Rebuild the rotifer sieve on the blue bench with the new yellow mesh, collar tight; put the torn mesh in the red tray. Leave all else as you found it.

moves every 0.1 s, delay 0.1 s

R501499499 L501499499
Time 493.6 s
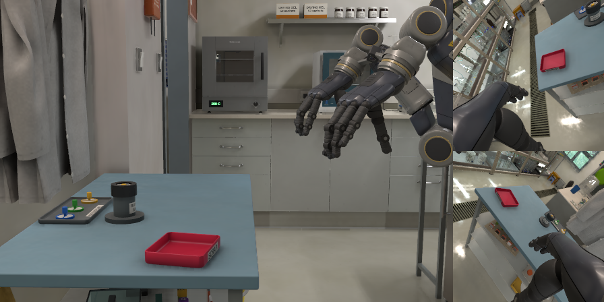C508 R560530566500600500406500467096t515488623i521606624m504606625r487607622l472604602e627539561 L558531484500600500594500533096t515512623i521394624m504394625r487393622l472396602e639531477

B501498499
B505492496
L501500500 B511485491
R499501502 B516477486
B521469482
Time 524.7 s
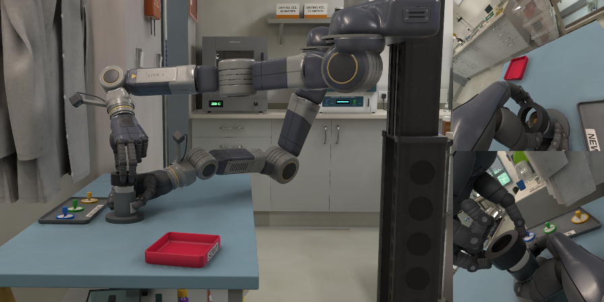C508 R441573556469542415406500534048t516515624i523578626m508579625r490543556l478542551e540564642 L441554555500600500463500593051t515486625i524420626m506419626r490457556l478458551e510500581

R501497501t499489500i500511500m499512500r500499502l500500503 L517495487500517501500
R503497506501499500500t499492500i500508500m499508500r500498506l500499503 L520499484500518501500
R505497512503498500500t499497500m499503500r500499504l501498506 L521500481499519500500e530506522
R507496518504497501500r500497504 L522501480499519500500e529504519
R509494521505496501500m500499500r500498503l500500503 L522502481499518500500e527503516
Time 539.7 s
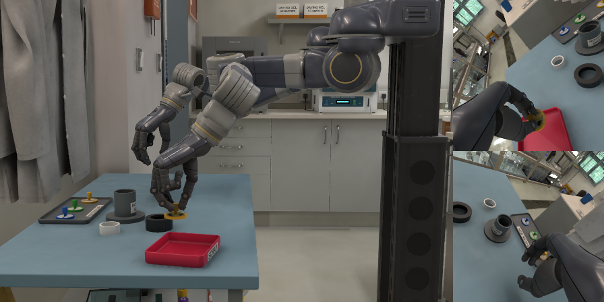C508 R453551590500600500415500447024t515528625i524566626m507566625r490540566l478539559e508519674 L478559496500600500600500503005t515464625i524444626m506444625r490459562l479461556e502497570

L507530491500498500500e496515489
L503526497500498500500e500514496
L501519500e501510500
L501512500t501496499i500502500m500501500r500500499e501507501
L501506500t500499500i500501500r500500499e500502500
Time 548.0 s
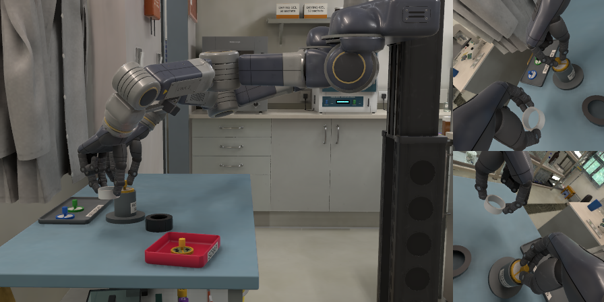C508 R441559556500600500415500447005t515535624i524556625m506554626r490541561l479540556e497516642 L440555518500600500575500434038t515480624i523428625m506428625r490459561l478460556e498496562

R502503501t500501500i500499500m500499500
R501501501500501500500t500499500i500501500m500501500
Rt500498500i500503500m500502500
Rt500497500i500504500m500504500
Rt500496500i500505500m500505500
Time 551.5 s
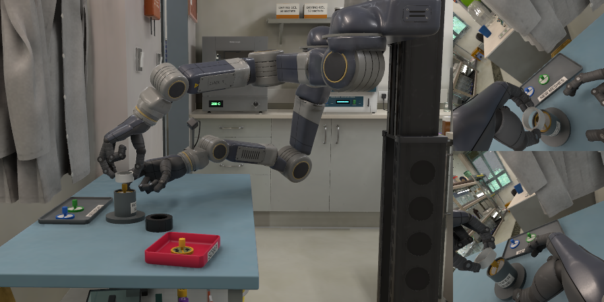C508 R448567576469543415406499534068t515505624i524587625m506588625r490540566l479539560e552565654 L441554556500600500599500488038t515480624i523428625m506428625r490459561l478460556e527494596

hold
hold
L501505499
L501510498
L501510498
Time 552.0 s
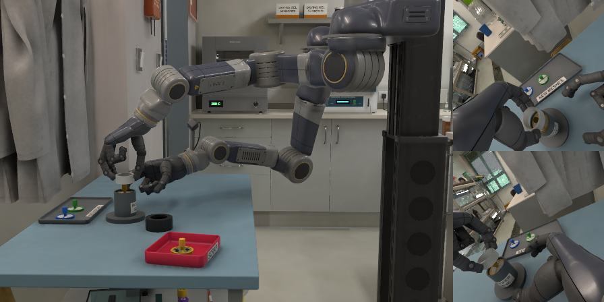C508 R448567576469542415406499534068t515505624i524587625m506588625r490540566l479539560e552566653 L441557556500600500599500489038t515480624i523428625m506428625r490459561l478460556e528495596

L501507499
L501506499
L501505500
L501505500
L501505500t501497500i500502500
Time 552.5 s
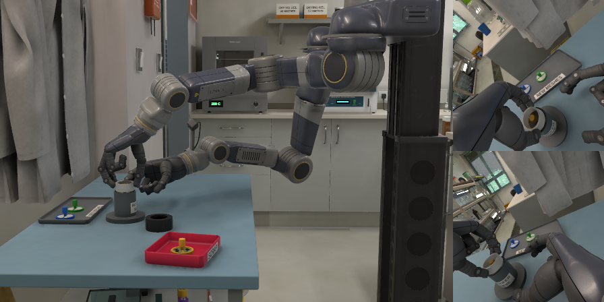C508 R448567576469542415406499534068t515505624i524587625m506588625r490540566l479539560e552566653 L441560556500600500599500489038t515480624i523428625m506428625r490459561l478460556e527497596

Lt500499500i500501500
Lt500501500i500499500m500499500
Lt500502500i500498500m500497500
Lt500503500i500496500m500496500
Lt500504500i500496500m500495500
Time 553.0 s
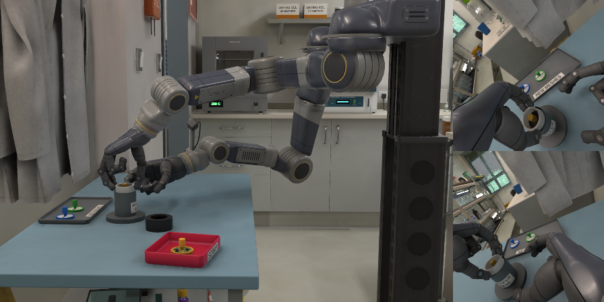C508 R448567576469542415406499534068t515505624i524587625m506588625r490540566l479539560e552566653 L441561556500600500599500489043t515483624i524425626m506425625r490459561l478460556e527498596

L501500499i500495500m500495500r500500502l500500501
Lm500497500l500500502
R501500499 L501499499t500503500i500496500m500497500r500501503
R499503492 L501493500500497500500t500511500i500489500m500490500r500500502
R496507484t500501500i499499500 L501486499500493500500t500512500i500488500m500488500r500500502l500500501
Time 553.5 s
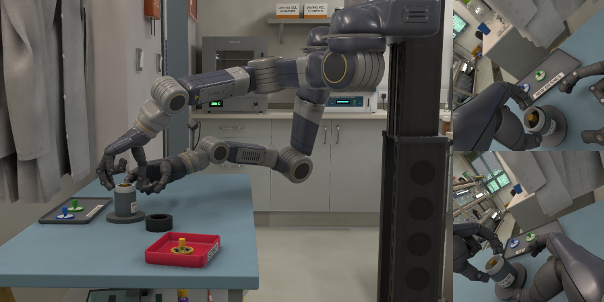C508 R448567575469542415406500534068t515505624i524587625m506588625r490540566l479539560e552566653 L441561556500600500599500489053t515487624i524419626m506419625r491460564l478460558e527498596

R493509476m500499500 L502483498500491500500e506489504
R491510472 L505484496500489500500r500500501l501501502e507490505
R490508472500500500500 L511489490500487500500e509494505
R491505475 L517494484500486500500e511498506
R494501480 L523498479500484500500e513500507
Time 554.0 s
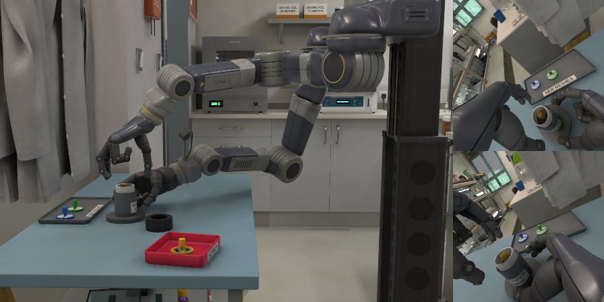C508 R443572562469542415406500534066t515506624i523587625m506587625r490540566l479539560e544564648 L444554553500600500600500510075t515498624i524408626m506408625r491460566l479461560e531494598

R496500486t500504500i500496500m500496500 L526500476500482500500e514502507
R499500493t500505500i500495500m500495500 L528502474500481500500e512503506
R500500498500501499500i500495500m500495500 L528503474499481500500e511503505
Rt500504500i500495500m500495500 L525507477499481500500
R501499500500500500500t500504500i500495500m500495500 L520512482500481500500
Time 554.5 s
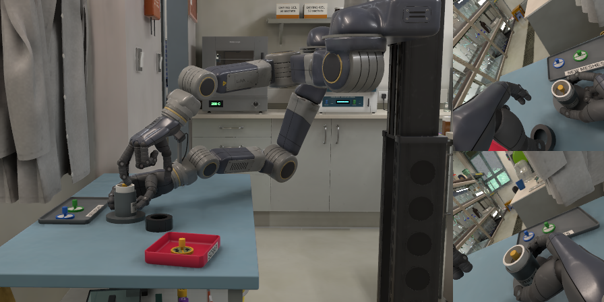C508 R442573557469543415406501535055t515511624i523580625m506581625r490540566l479539560e539563644 L459555539499600500589501546075t515498624i524408626m506408625r491460566l479461560e540495602

Rt500504500i500495500m500495500 L514518487500482500500
Rt500504500i500495500m500495500 L508522492500483499500
Rt500504500i500495500m501500500 L504520497500487499500
Rt500501500i501500500m500499500 L502515499500491500500
Rt501518498i500493499m500492498r500500499l500500499 L501508500e500503500
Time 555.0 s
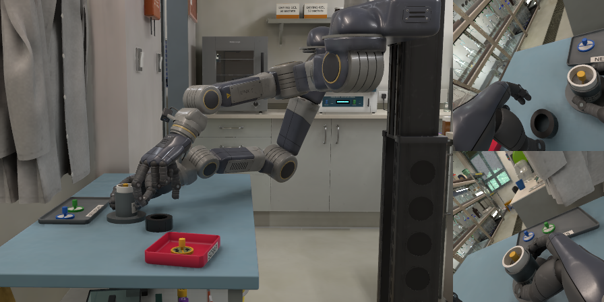C508 R442573557469543415406501535048t515514625i523575626m506578625r490540566l479539560e539563644 L463565535500600500574500567075t515498624i524408626m506408625r491460566l479461560e542502602

Rt503535491i498484496m499483495r500500497l500500497
Rt505546483i497477493m499478492
Rm499478492r500500497l501500497
Rt505545483i498475493m500475491r500500497 L501501500t500497500i500503500m500504500
R501501500r500500497l500500498 L501507500t501490500i500504500l500500499
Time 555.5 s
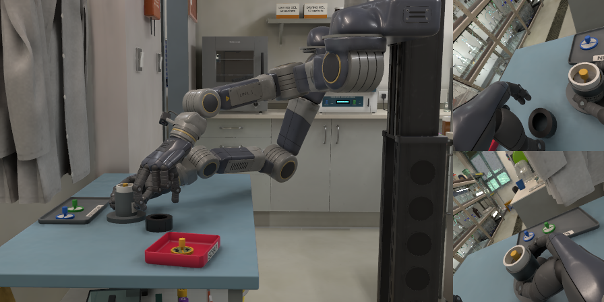C508 R442573557469543415406500535043t515518624i523575625m506576625r490540562l479539556e539563644 L463566535500600500572500569075t515498624i524408626m506408625r491460566l479461560e542502602

R501503499r500500497l500500498 L501514500t500497500i500502500l500500499
Rt503538487i498479494m499479493r500500497l500500498 L501518499t500489500i500505500m500506499
R501502499t502534489i498481495m498481494l500501498 L502518499t500503500i500500499m501500500l500500501
Rt502539487i497478495m498479493r499501498l500501498 L501515499i500499500m500498500
Rt503543484i497476494m499477492 L501510500t500497500i500504500m500504500
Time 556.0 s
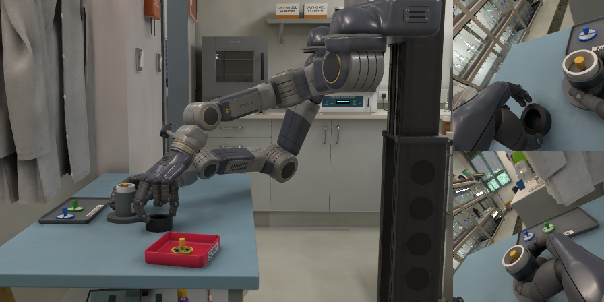C508 R442573557469542415406500535043t516517624i524574625m507576625r491540558l479540553e539563644 L464574535500600500572500569062t515491625i524413625m507413625r491460566l479461560e542507602

Rt504545482i497475493m499476491r500501499l500501499 L501505500t500496500i500506500m500508500
Rr500501499l500501499 Lt500495500m500505500
Lt500496500i500505500m500505500
Rr500501499 Lt500501500i500505500m500499500
Lt500493499i500503500m500503499l500500499
Lt502474496i499510499m500511498r499500498l500500498
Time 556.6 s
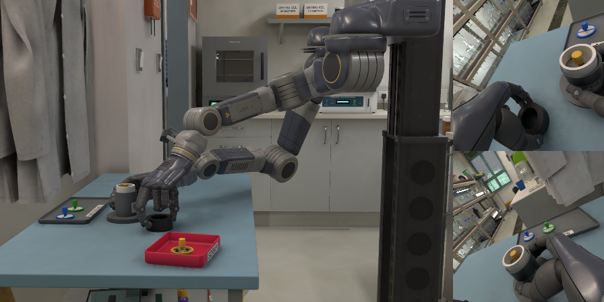C508 R442573557469542415406500535043t516517624i524574625m507576625r490542556l478542551e539563644 L463576536500600500573500569055t515489624i524420625m506419625r491460566l479461560e542509601

Rt503545483m499476492r499502499 Lt504457488i498519497m499519495r500500497l500500497
Lt504455485i498523495m499522493r500500497l501500497
L501499499500499500500t504457486i498524495m499523493r500500497
L501495499500497500500t503461488i498523496m500522494r500500497l501499498
L500489500500494500500t502467491i498519497m500518496r500500497l500500498e499493501
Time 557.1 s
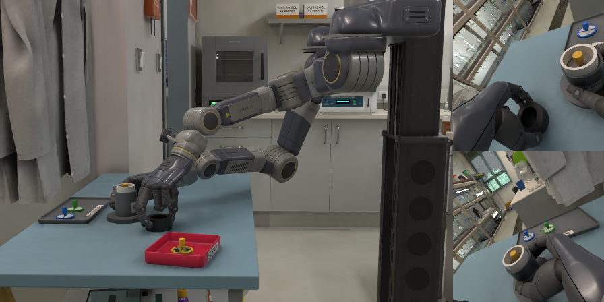C508 R442573557469542415406500535043t516517624i524574625m507576625r490543556l478542551e539563644 L464576535500600500572500570050t516485624i524420625m505420625r490460562l479461556e542509601

L500481501500489500500t501474494i498515498m501514497r500500497l500500498e500489502
L501474500500485500500t501481497i498510499m501510498r500499497l500500498
L501471499500483500500t500486498i499508499m501508499l500499498
L501470499500482500500t500489499i499506499m500506499l500499498
L500473500500482500500t500489499r499499499
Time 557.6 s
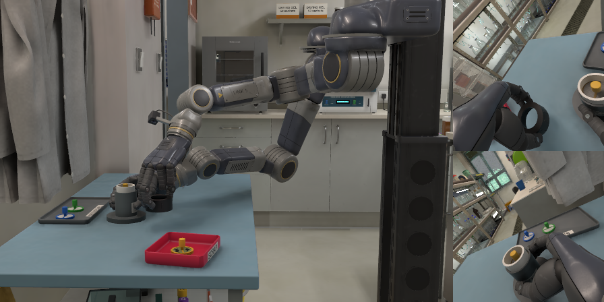C508 R442573557469542415406500535043t515517624i524574625m507576625r490543556l478542551e539563644 L464564535500600500552500585052t515487624i524420625m506420625r491459558l479460553e542505602

L498476502500483500500t501483498i499508499m500508498l500499499e492494498
L495481504500483500500t502474495i499512499m500512497r499498499e489493497
L492485507500482500500t503464492i498517498m500516496e486497495
L487490512501482500500t503465491
L484494516501482500500t502466492i498517497m500517496
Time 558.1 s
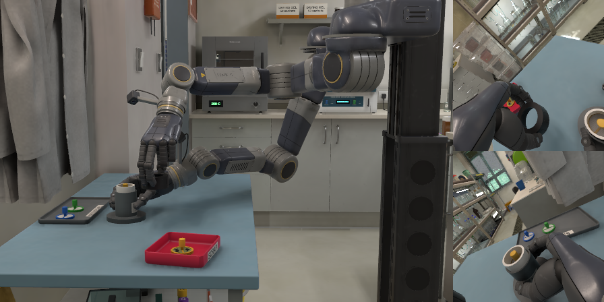C508 R442573557469542415406500535043t515517624i524574625m507576625r490543556l478542551e539563644 L461553538500600500521500598051t515486624i524420625m506421625r490457556l478458551e538502601

L482498518500483500500t502469493i498516497m500516496
L480500519500483500500t502472494i498515497m500515496
L479502519500483500500t502475495i498513498m500512497
L479503520501483500500t501479497i498511499m500511498
L480503520501483500500t501481497i498510499m500510498
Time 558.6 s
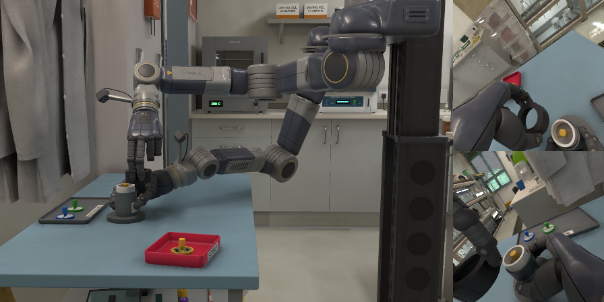C508 R442573557469542415406500535043t515517624i524574625m507576625r490543556l478542551e539563644 L450553549500600499489501599051t515487625i524420625m506421625r490457556l478458551e526503594

L482502518501484501500t501482497m500509498
L486502513501488501500i499509499
L491501508501493500500t501478497i499511499m500511498
L496500504500497500500t502473495i499514498m500513497
Lt502471494i498515498m500514497
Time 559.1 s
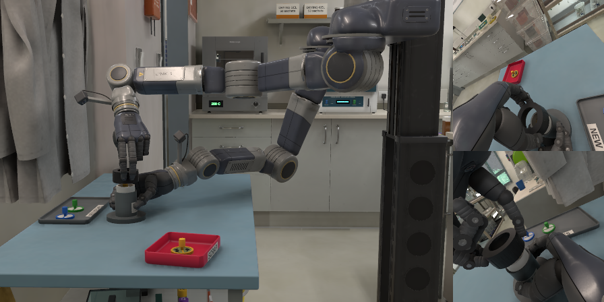C508 R442573557469542415406500535043t515517624i524574625m507576625r490543556l478542551e539563644 L441554556500600499466501594051t515487624i524420625m506421625r490457556l478458551e511501582

hold
L501499500501500500500
Lt502473495
L501501499t502474495i499513498m501513497
L502506499
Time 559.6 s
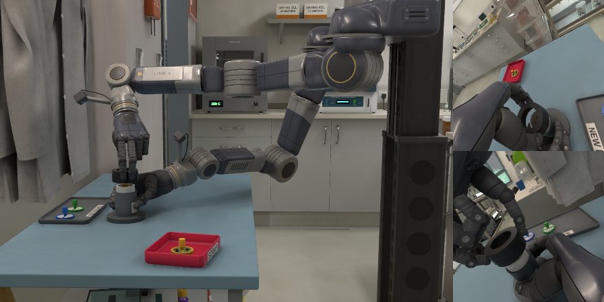C508 R442573557469542415406500535043t515517624i524574625m507576625r490543556l478542551e539563644 L441554556500600500466500594051t515487624i524421625m506421625r490457556l478458551e511501582

L502511499t501476496i499512498m501511497e500502499
L501512500t501477496
L500510500t501478497i498511499
L501507499m500510498
L502505499
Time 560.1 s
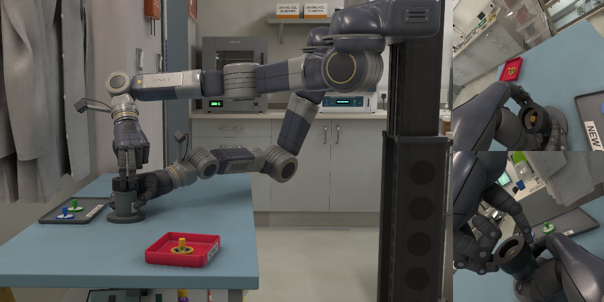C508 R442573557469542415406500535043t515517624i524574625m507576625r490543556l478542551e539563644 L441559556500600500466500594052t515487625i524421626m507421625r490457556l478458551e511503582

L501504499t502475495i498512498m500511497
L501504499t502474495m500512497
hold
L501502500t502473495i498513498
Lm500513497
hold
L501502499500502500500
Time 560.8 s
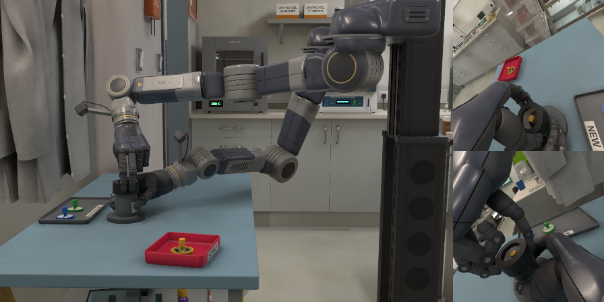C508 R442573557469542415406500535043t515517624i524574625m507576625r490543556l478542551e539563644 L442560556500600500466500594051t515487624i524421625m506421625r490457556l478458551e511503581

L501502500500512500500
L501502500500524500500
L501503500500538500500e537507530
L501503500500549500500
L501502500500553500500e540502526
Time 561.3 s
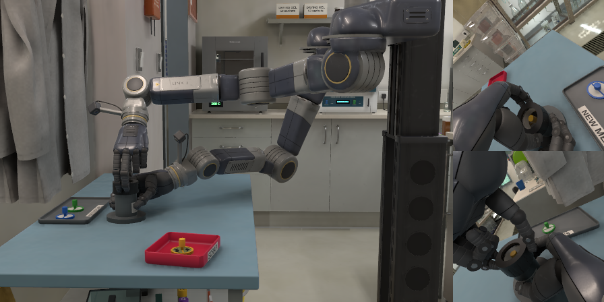C508 R442573557469542415406500535043t515517624i524574625m507576625r490543556l478542551e539563644 L442561556500600500509500600051t515487624i524421625m506421625r490457556l478458551e520506590

L501502500500552500500e533490520
L501502500500546501500e522478514
L501502500500540501500
L501502500500537500500e499468501
L501502500499534500500e491462495
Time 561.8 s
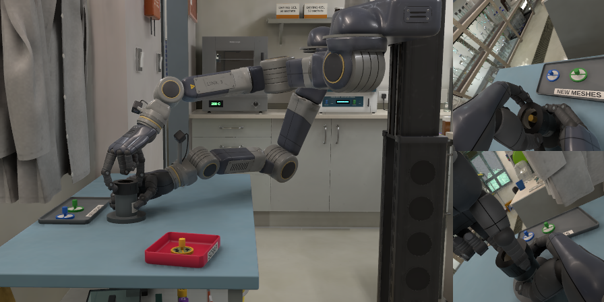C508 R442573557469542415406500535043t515517624i524574625m507576625r490543556l478542551e539563644 L441561556500600501581500559051t515487624i524421625m506421625r490457556l478458551e535498600

L502503499500531500500e488466492
L502502499500530500500e486485491
Rt502545483 L502503499500532500500
L502502499500536500500
L501502499500539500500
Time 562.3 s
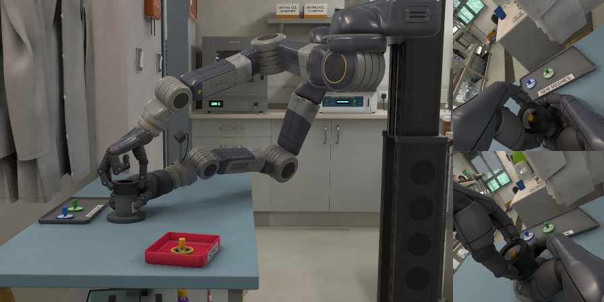C508 R442573557469542415406500535043t515517624i524574625m507576625r490543556l478542551e539563644 L442561556500600500600500496051t515487625i524420625m506421625r490457556l478458551e527485595

L501502500500544500500
L501502500500550500500e464506472
L501502499500554500500
L501502499501555500500e463509462
L501502499501555500500
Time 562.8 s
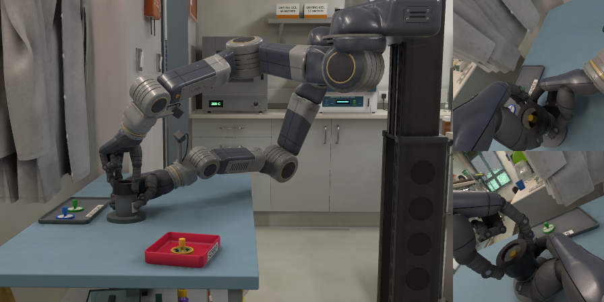C508 R442573557469542415406500535043t515517624i524574625m507576625r490543556l478542551e539563644 L441561556500600499566500425051t516487625i524421625m506421625r490457556l478458551e513487584

L501502499500555500500e471515461
L502502500500555500500
L502502500500555499500
L502502499500549499500
L502502499500539500500e486511467
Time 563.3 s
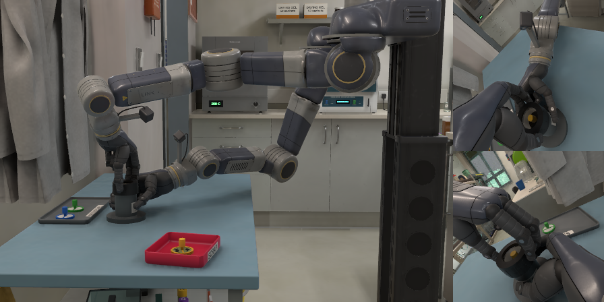C508 R441573557469542415406500535043t515517624i524574625m507576625r490543556l478542551e539563644 L441561556500600500464500407051t516487625i524421625m506421625r490457556l478458551e497497560

L502502499500525500500t500486499i499507500m500506499
L502502499500512500500t500501500i500501500m500501500
Lt500502500i500499500m500499500
Lt500502500i500497500m500497500
L501502499500489500500t500503500i500496500m500496500
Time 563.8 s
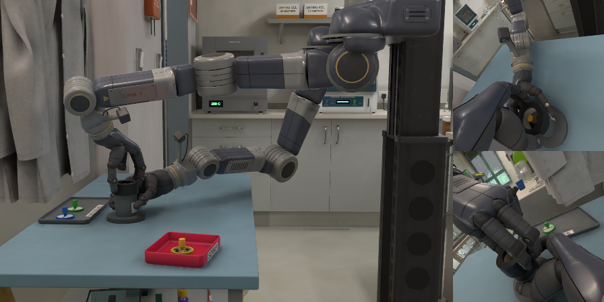C508 R442573557469542415406500535043t515517624i524574625m507576625r490543556l478542551e539563644 L442561556500600500443500418055t516490625i524419625m506420625r490457556l478458551e495498554

L501501499500472500500t500505500i500493500m500493500r500501502l500501501
L501499500500459500500t499504500i500495500r500502504l500501504e512488530
L502499501500451500500t499502500i500498500r500501503l500501503
L502499501500447500500t499500500r500501506l501501505e520483536
L501499500500445500500l501501504
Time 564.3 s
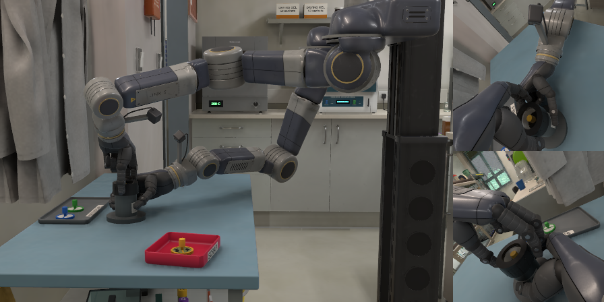C508 R442573557469542415406500535043t515517624i524574625m507576625r490543556l478542551e539563644 L442562557500600500516500401067t515494625i524413625m506413625r490459561l478460555e502492571

L501500499500445500500r500501505l501501504e527487536
L501500499500445500500r500500502
L501500499499446500500r500500501e535491535
L501500499499447500500i500499500
L501499499499449500500e536493527
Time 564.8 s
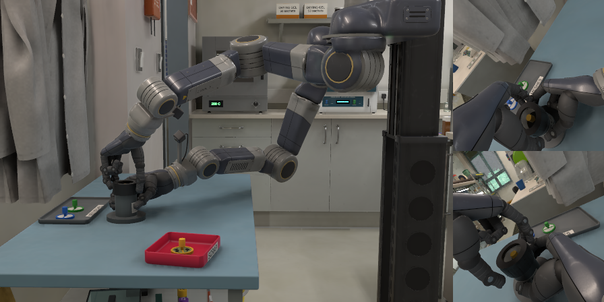C508 R442573557469542415406500534043t515517624i524574625m507576625r490543556l478542551e539563644 L442562556500600501593500463066t515494625i524413626m506413625r490460566l479461559e520486590

L501500499499458500500e526492517
L500500500499466500500
L499499500500469500500
L500499500500470500500
L500499500500470500500
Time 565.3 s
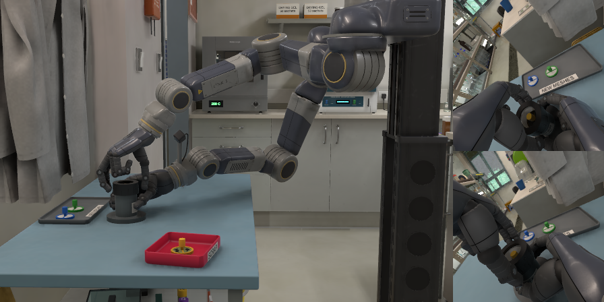C508 R442573557469542415406500534043t515517624i524574625m507576625r490543556l478542551e539563644 L442562556500600500596499529066t515494625i524413626m506413625r490460566l479461559e532486598

L500500500500470500500
L500500499500469500500e509542504
L501500499500465500500
L501500499500461500500
L500500499500456501500e480515488
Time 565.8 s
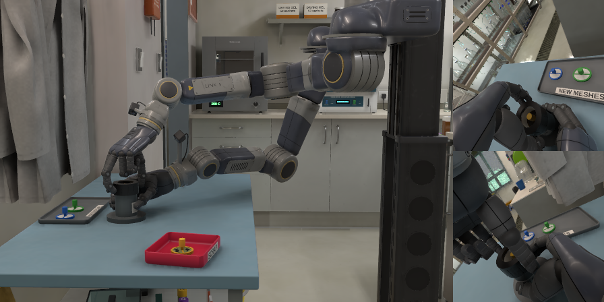C508 R442573557469542415406500535043t515517624i524574625m507576625r490543556l478542551e539563644 L442562557500600500566500575066t515494625i524413626m506413625r490460566l479461559e535502600

L500500499500451500500
L500500499501447500500
L501500499501446500500e451492464
L501500499500454500500t500495500i500505500m500506500
L501498499501475500500t500497500i500502500m500504500
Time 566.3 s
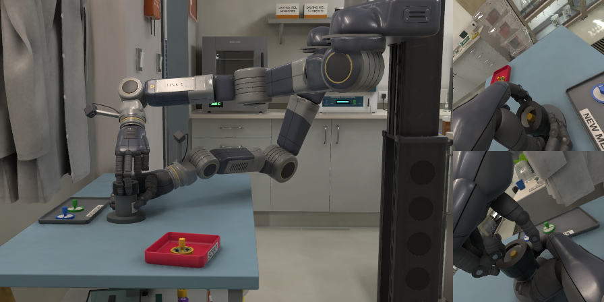C508 R442573557469542415406500535043t515517624i524574625m507576625r490543556l478542551e539563644 L442562556500600499473501596064t515493625i524414626m506414625r490460566l479461559e513505584

L501499499t501486499i499507500m500507499r500500499l500500499
L502499501501499500500t500497500i500504500m500504500r500500501l501500500
L501500500t500502500i500505500m500505501
L501500499501500500500t500487498i500507499m500506499r500500499
Lt502467493i499514498m500514496r500500497l500500498
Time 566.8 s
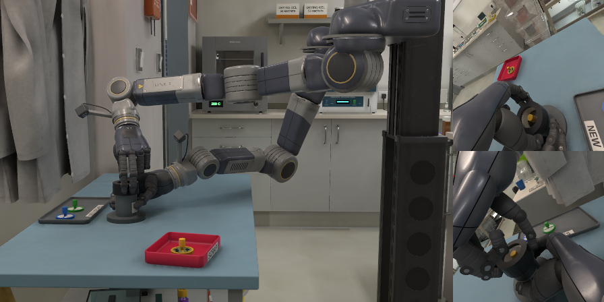C508 R442573557469542415406500535043t515518624i524574625m507576625r490543556l478542551e539563644 L442562556500600499466501594055t515489625i524419626m506420626r490460566l479461559e511504582

Lt505452484i498521496m500520493
L500499500500503500500t504456486r500500497l501500497
L500500500500514500500i498522496m499521494r500500497
L501500500500527500500t504462489i498520496m499519495l501499497e525505523
L501500500500541500500t503469493i499516498m500516497r500500497
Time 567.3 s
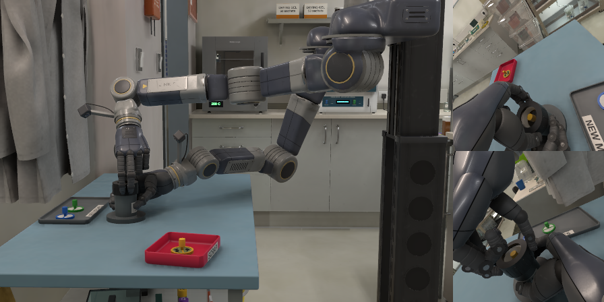C508 R441573557469542415406500535043t515518624i524574625m507576625r490543556l478542551e539563644 L442562556500600500481500598050t515485624i524420625m505420625r490460562l479461556e514505584

L501500500500550501500t502477496i499512499m501512498l500500498e543504531
L501500500500552501500t501483497i499509499m501509498r500499497l500500498
L501500500500550500500t501488499i499507500m500506499l500500498e529486518
L500500500500544500500t501490499i500506499m500505499r500499498l500499498e516475511
L500500500500538500500t501485498i500508499m500508498r500499499
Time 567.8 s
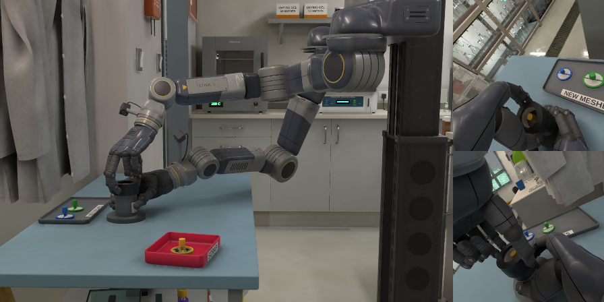C508 R442573557469542415406500535042t515518624i524574625m507576625r490543556l478542551e539563644 L442562556500600500564500577052t515487624i523419626m506420625r490459558l479460552e533504598

L501500500500534500500t502475495i499512498m500512497r500498499l500499500e496466499
L501500500500532501500t503464491i498518497m500517495l500499500
L501500500500530500500
L501500500500530500500m500517496e486484491
L501500500500531500500t502468492i499517497m500516496r499500499
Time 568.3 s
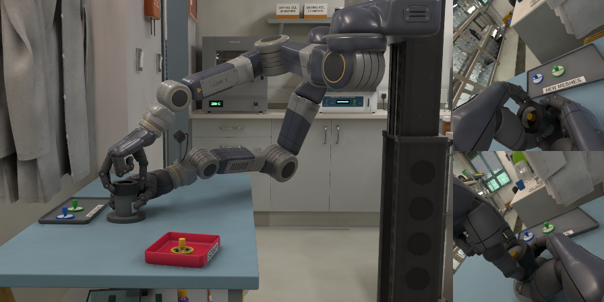C508 R442573557469542415406500535042t515518624i523574625m507576625r490543556l478542551e539563644 L442562556500600500598500521051t515486624i523420625m506420625r490457557l478459551e530485597

L501500500500535500500t502471494i499515498m500514497
L501500500500538500500t502474495i499514498m500513497l500499499
L501500500500542500500t502477496i499512499m501512498e471505480
L501500500500548500500t501479497i499511499m501511498e465503472
L501500500500553500500t501480497i499510499m501510498
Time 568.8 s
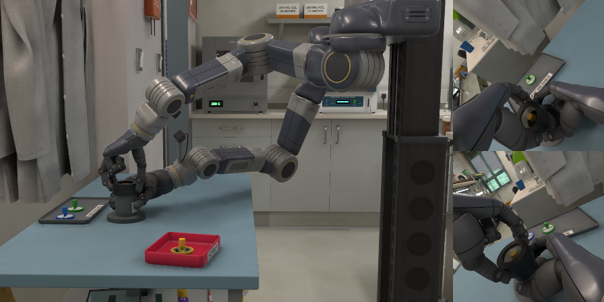C508 R442573557469542415406500535042t515518624i524574625m507576625r490543556l478542551e539563644 L442562556500600500586500449052t515487624i524420625m506420625r489457556l478458551e517486587

L501500500500554500500t502480497e464511464
L501500500501554500500t502477496i499511499m500511498
L502500500501554500500t502474495i499512498m500512497e471514461
L502500500500554500500t502472494i499513498m500513497
L502500500500554500500t502471494
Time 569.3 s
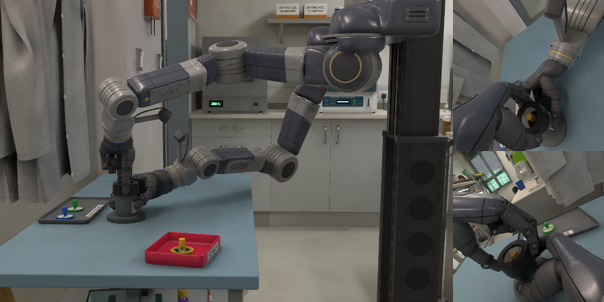C508 R442573557469542415406500535042t515517624i523574625m507576625r490543556l478542551e539563644 L441562556500600500502500400051t515487624i524420625m506421625r489457556l478458551e501493568

L502500500500549500500e481515462
L502500500501539499500t502472495
L502500500500525500500t501484498i499507499m500507498
Rt504545483 L502499500500512500500t500499500i500501500m500501500
Lt500501500i500499500m500499500
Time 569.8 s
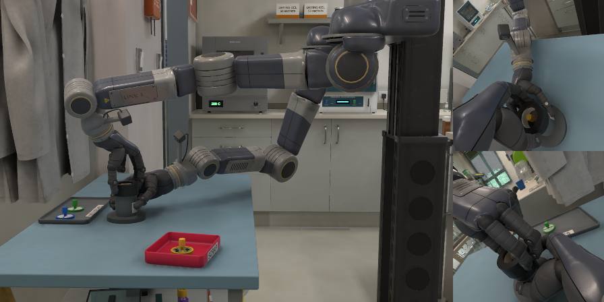C508 R442573557469542415406500535042t515517624i523574625m507576625r490543556l478542551e539563644 L442562556500600500444500417052t515487625i524420625m506420625r489457556l478458551e495498555

Lt500502500i500497500m500497500
L501500500500491500500t501503500i500496500m500496500
L501500501500473500500t501506500i500494500m500494500r500501502l500501501
Re499500500 L501499501500459501500i500496500r500501504l500501503e512486530
L501499501500452501500t500502500l500501504
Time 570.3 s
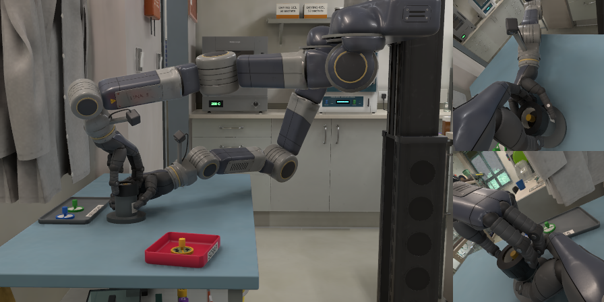C508 R442573556469542415406500534043t515517624i524574625m507576625r490543556l478542551e539563644 L442562556500600500467500406064t515493625i524414625m506414625r490458557l478458551e496497558

L501499500500449500500r500501506l501502506
L501499499500448500500r500500504e521486534
L500499500500448500500r500499503l501500502e525484534
L501500500500448500500r500500502l501500502
L501500499499448500500e534490535
